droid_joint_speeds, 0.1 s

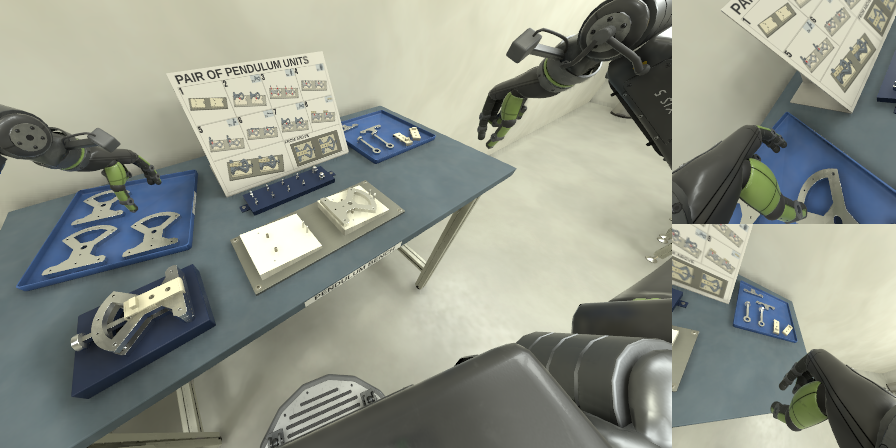R joints 111 85 -77 103 -100 91 -151, 423 -481 182, 0 0 -100, 97 -26 0, 9, tips 15 30 125, 15 63 125, 6 43 74, -10 40 66, -22 39 59. L joints 98 47 -90 78 83 -62 18, 628 262 75, 1 1 -100, -97 26 0, 81, tips 15 1 124, 23 -94 126, 7 -95 125, -10 -40 66, -21 -39 59. Torso joints 290. Base. Camera 96 -27 408, 64 -22 -74, -33 -94 0

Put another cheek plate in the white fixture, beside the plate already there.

[-0.03, 0.03, -0.02, 0.03, -0.01, -0.04, 0.01, 0.91, 0.000, 0.000, 0.000, 0.000, 0.000, 0.000, 0.000, 0.000, 0.000, 0.000, 0.000, 0.000, 0.000, 0.000, 0.000, -0.05, 0.03, -0.02, -0.68, 0.09, 0.09, -0.15, 0.16, 0.000, 0.000, 0.000, 0.000, 0.000, 0.000, 0.000, 0.000, 0.000, 0.000, 0.000, 0.000, 0.000, 0.000, 0.000, 0.015, 0.000, 0.000, 0.00]
